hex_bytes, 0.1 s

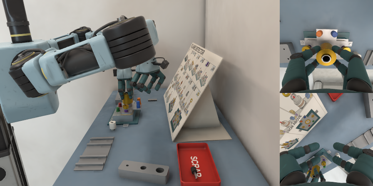R 15 256 776, 0 100 -1, -70 0 -71, 27, tips 19 -22 110, 19 22 109, -19 22 109, -19 -22 109. L -84 318 962, 0 100 0, -6 0 -100, 27, tips 20 21 130, 19 -22 131, -19 -21 130, -19 21 131. Base. Camera 423, -2 31 95, 100 8 0

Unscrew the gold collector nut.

800800800800800800C24800800800800800800800800800800800800800800800802803560E43800800800800800800800800800800800800800800800
